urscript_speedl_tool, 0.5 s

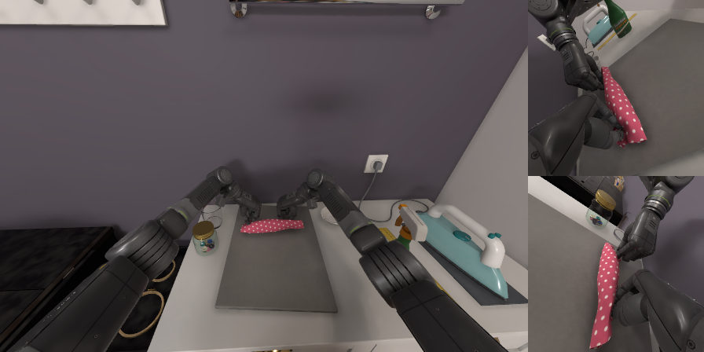R 85 499 518, 1 100 0, -96 1 28, 0, tips 15 40 123, 17 53 124, 7 45 63, -10 43 56, -22 41 51. L -51 502 517, 0 100 0, -100 0 -4, 0, tips 13 -36 125, 17 -50 125, 6 -45 63, -10 -42 56, -22 -41 51. Base. Camera 745, 0 49 87, 100 0 0

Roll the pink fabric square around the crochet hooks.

speedl(in_tool([0.000, 0.000, 0.000, 0.00, 0.00, 0.00]), a=5) # right
rq_move(220) # right
set_thumb([-0.002, -0.038, 0.008]) # right
set_index([-0.005, 0.035, 0.006]) # right
set_middle([-0.002, -0.003, 0.018]) # right
set_ring([0.000, -0.002, 0.014]) # right
set_little([-0.001, -0.003, 0.013]) # right
speedl(in_tool([0.000, 0.000, 0.000, 0.00, 0.00, 0.00]), a=5) # left
rq_move(213) # left
set_thumb([-0.002, 0.045, 0.007]) # left
set_index([-0.007, -0.063, 0.007]) # left
set_middle([0.000, 0.003, 0.017]) # left
set_ring([0.000, 0.003, 0.015]) # left
set_little([0.002, 0.004, 0.015]) # left
set_base([0.000, 0.000, 0.000])
